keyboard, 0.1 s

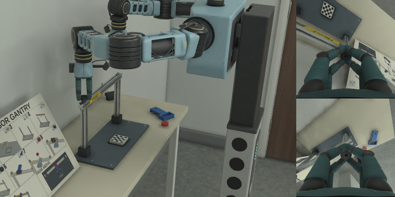R -95 634 1821, 0 100 0, 77 0 64, 0, tips 20 -1 130, 19 5 130, -19 8 131, -19 -4 131. L -197 674 1539, 1 100 0, 14 -1 -99, 0, tips 20 2 130, 19 -5 130, -19 -6 130, -19 6 130. Base. Camera 924, 2 40 92, 100 -4 0

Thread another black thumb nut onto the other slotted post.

R> f4
